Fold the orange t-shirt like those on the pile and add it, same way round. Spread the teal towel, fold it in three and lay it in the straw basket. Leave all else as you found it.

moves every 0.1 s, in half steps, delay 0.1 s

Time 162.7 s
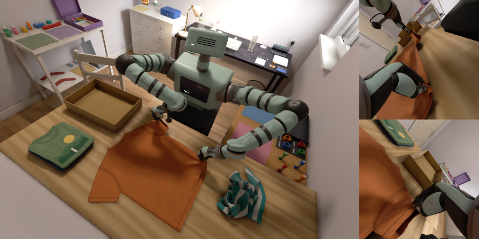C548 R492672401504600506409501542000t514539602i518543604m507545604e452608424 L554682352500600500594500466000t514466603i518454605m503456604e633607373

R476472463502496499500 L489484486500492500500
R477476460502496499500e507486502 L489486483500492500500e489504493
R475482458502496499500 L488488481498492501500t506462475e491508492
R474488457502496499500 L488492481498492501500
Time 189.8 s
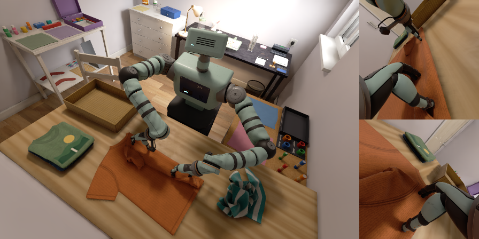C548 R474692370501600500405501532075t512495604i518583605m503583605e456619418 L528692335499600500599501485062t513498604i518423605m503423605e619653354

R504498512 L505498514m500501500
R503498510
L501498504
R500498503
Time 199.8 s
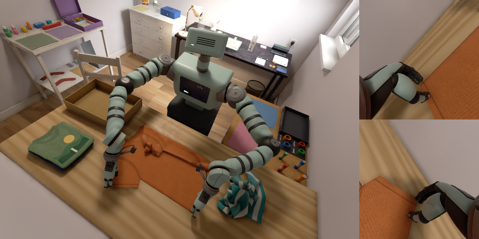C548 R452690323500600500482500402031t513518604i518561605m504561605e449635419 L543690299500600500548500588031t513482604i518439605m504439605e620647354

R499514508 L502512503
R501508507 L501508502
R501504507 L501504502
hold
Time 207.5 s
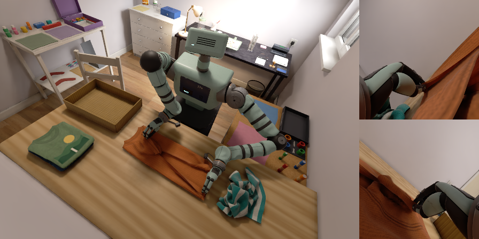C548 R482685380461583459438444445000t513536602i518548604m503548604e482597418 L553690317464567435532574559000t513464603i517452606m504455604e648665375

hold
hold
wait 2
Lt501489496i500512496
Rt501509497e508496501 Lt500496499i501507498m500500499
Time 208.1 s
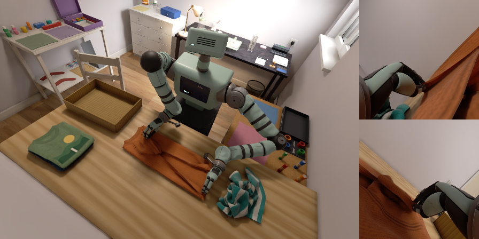C548 R482685380461583459438444445000t513536602i518548604m503548604e482597418 L553690317464567435532574559000t513464603i517452606m504455604e648665375

R498496504502502499500t501505498i500494498m500498499 L498494504502500499500t500505501i501501499m500496501
Rt500497501i499500500m500502500 L498494504503500498500t499507501i500499499
R501494504500502497500t500491502i500504501m500505501 L500492503503500498500t499511501i500494500m500492501
R501494504500502497500t499490502i500505501 L501492504t499506500i500496500m500497500
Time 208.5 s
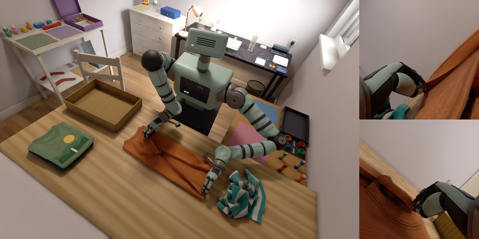C548 R482685380462583460437445446002t513534603i518548605m503549604e482596418 L553690317465569436533573560004t513469604i518452605m504452605e648663375

R499494506500502497500t499489502i500507501m500506501 L501492504502500499500t500507500i500493500m500493500
R502494506500504497500t500495501i500503500m500502500 L502492506503500498500t500502500i500498500m500498500
R503492508504506495500t500494500i500505500m500505500 L502490509508500497500t500506500i500494500m500494500
R504490512505508491500t500499500i500501500m500501500 L504490512511500494500t500502500i500498500m500498500
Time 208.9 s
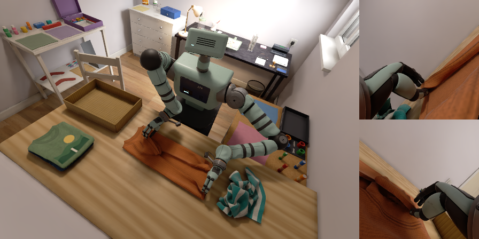C548 R482684380463584462434447447017t512524605i518554605m503554605e481595419 L553689317466570437534571561017t512475604i518446605m504446605e648662374

R509486518506510488500t500494500i500506500m500507500 L508488519514500492500t500507500i500493500m500493500
R513484523509510485500t500498500i500502500m500502500 L511486527515500491500t500502500i500498500m500498500
R510482520511512484500t500493500i500507500m500507500 L514482527517502489500t500507500i500494500m500493500
R505478514509512483500t500499500i500501500m500501500 L511478524519502488500t500502500i500498500m500498500
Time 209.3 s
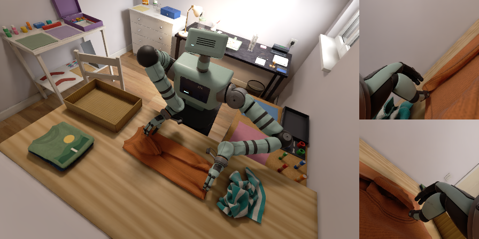C548 R485682384468589469426456449026t512520605i518559605m503559605e477593421 L555688321470578445537563568027t512480604i518441605m504441605e650655374

R501472504508512478500t500495500i500505500m500505500 L508472519520504487500t500505500i500495500m500495500
R496468498510512474500t500499500i500501500m500501500 L504466515521508484500t500502500i500498500m500498500
R492464493510510477500t500496500i500504500m500504500 L501462512521508484500t500504500i500497500m500497500
R494464492508506481500t500498500i500501500m500501500 L500462510519506485500
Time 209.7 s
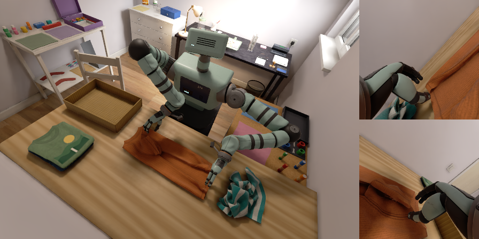C548 R486677385481596479416473454034t512516605i518563605m503563605e466590428 L557683325477588458546547575035t512484604i518437605m504437605e651642373

R497470492506506485500t500497500i500502500m500502500 L502468509514504489500i500498500
R496478495504504489500 L502476506511504494500m500499500
R498486497 L501486504
Ri500501500 L500492503
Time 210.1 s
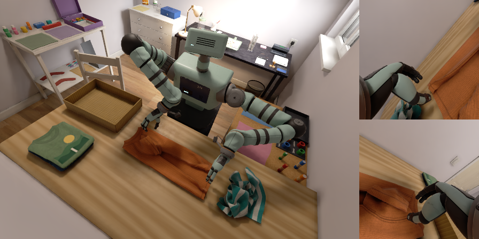C548 R485671383492598484411485456038t512514605i518565606m503565606e459588433 L558676327483594470552534578039t512487604i518435605m504435605e650634373

hold
hold
R498500501502502499500 L497498500500506497500
R496500498502504499500t501501500i500499500m500499500 L498498497501514494500
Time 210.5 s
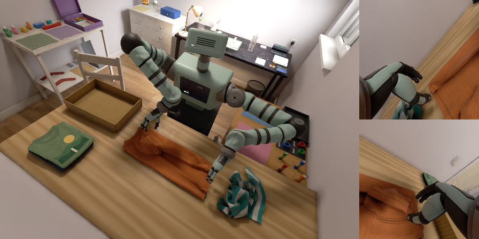C548 R485670383492598485411486456039t512513605i518565605m503565606e459588434 L558676327483594470553534578040t512487604i518435605m504435605e650633374

R494500492502506499500 L496500495501522494500
R493502491503508498500 L495500494502528493500t501500500i500501500m500501500
R493502491503508498500t500501500i500499500 L495500491502528493500
R493502491502506499500 L495500491502528493500t500499500
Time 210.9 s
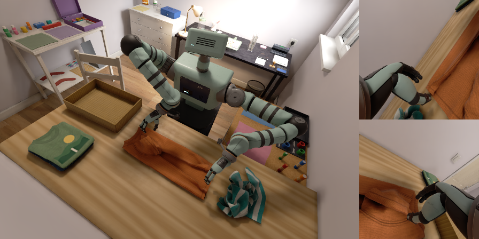C548 R484671380493599488408489461038t513514605i518564606m503564606e459590432 L557677325483595475570529565039t513487604i518435605m504435605e650631374

R493502491500506497500t500505499i500497499m500498499 L495500491502530493500
R493502491502506496500t500502500i500498500m500498500 L495498491502530493500t500499500
R491502489503506498500t500504500i500497500m500498500 L495500491502530493500
R493502491502508499500t500500501i500499500e499506493 L494500492502530493500e486504485
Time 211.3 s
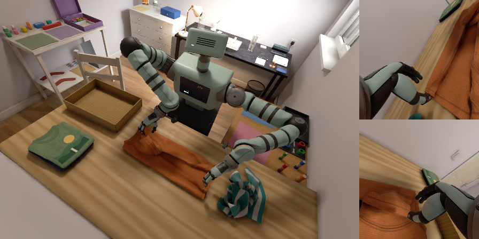C548 R482672378494599490407491465033t513517604i518562605m503563605e458591431 L556677323483597481583524551038t513486604i518435605m504435605e650631373

R493500491502508499500t500504500i500498500m500498500e500512490 L494500492501530492500
R493500491503506498500t500501500i500499500m500499500e498512491 L494498492501530492500
R493502491503506498500t500500499 L494500492502530493500i500501500m500501500
R493502491502508499500t500499500m500499500 L494500492502530493500
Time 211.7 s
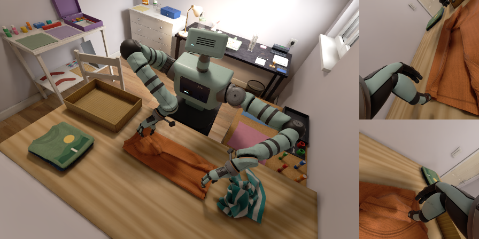C548 R481673375495600493405493471029t513519605i518560605m503561605e458593429 L555678320485598487594518528038t513486604i518436605m504436605e646634369

R493502491502508499500 L494500492501532492500t500495500i500503500m500502500
R493502491503506498500 L494500492501530492500t500499500i500501500m500501500
R491502489502506496500t500505499i500497499m500498499 L494500492502530493500
R490500490500508497500t500502500i500498500m500499500 L494500492502530493500t500501500
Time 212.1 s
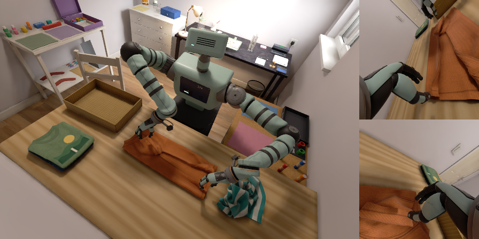C548 R479674372496600495403495475030t513518605i518560605m503560605e459595428 L554679318488599491599513508034t513484604i518437605m504437605e642638365

R491500492502508499500t500505499i500498500m500499500 L494498492502530493500
R494502492503506498500t500500501m500499500 L494498492502530493500
R494502489503506498500t500502500i500499500 L494500492501530492500
R493502491502506499500t500506498i500496499m500497499 L494502492503528490500t500499500i500501500
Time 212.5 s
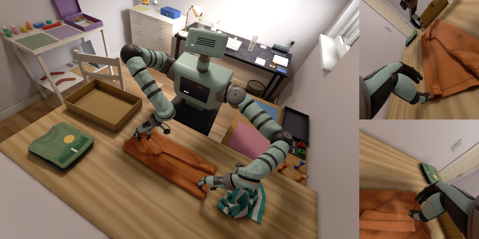C548 R477675369498600497402498481024t513521605i518558605m503559605e459597426 L553680315492600496598507481035t513484604i518437605m504437605e632643359

R493502491502506499500t499500500i500499500m500499500 L494500492503528490500
R493500491503508498500t500499500m500499500 L492498493501530492500
R494500492502506496500t500501500i500500501 L494498495501526494500
R494502495500504497500t500499500i500500501 L496500495501522494500
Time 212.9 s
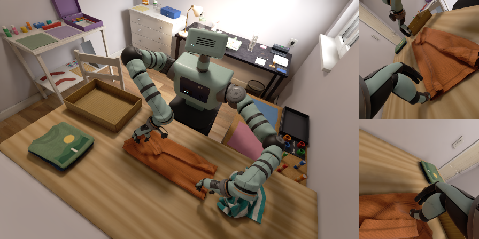C548 R476676366500600499401500487021t513523604i518557605m503557605e460599424 L552681313497600499592502461034t513484604i518438605m504437605e622644355

R495500496500504500500t500503500i500498500 L498500497501516494500
R498498497500504500500t500498501i500500499 L497498500500510497500
Ri500501500 L498496501499506498500
Ri500501500
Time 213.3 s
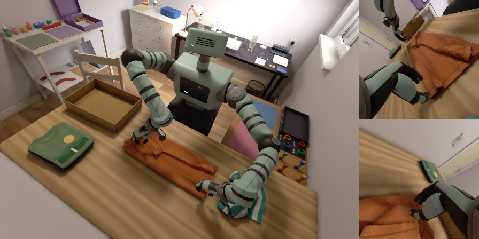C548 R475677365500600500401500489020t513524604i518556605m503557605e460600424 L551681312499600500588501452034t513484604i518438605m504437605e618644353

Rt500499500
hold
Rt500499500i500501500
R500498500500506500500
R503498498500514500500t500497500i500503500m500502501
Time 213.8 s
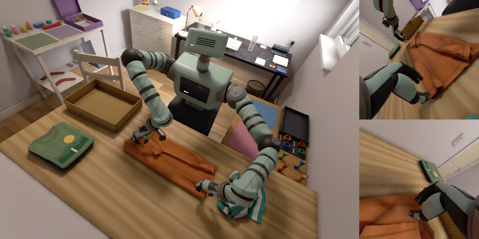C548 R475677365500600500401500490022t513522605i518557605m503557605e460600424 L551681312500600500588500452034t513484604i518438605m504437605e618644353

R508500494500522500500i500502500
R511504494500528500500i500502500m500502500
R509508495500530500500t500498500i500502500m500503500
R506510495500530500500t500498500
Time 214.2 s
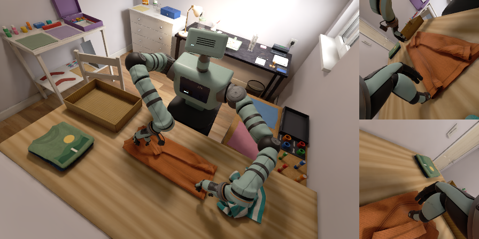C548 R477678363500600500400500508027t512519605i518559605m503559605e465602420 L551681312500600500588500452034t513484604i518438605m504437605e618644353

R505512496500530500500t500497500i500503500m500503500
R504514499500530500500i500502500
R503516500500530500500t500497500i500503500m500503500
R502518503500526500500
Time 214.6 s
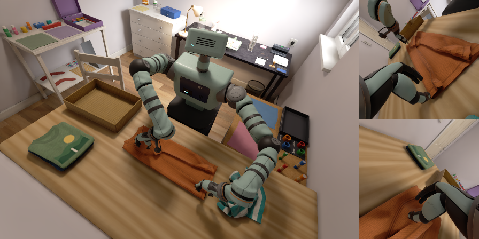C548 R479681362500600500405500531033t512517605i518562605m503562605e469607416 L551681312500600500588500452034t513484604i518438605m504437605e618644353

R501524504497514500500
R502528509
R511514517500500500500
R520502525
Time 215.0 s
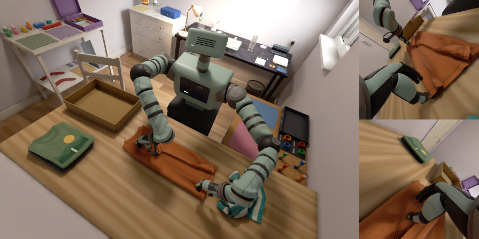C548 R480687363500600500408500540036t512515605i518564605m503564605e470611414 L551681312500600500588500452034t513484604i518438605m504437605e618644353

R525496532
R527494535
R526494533
R525494532
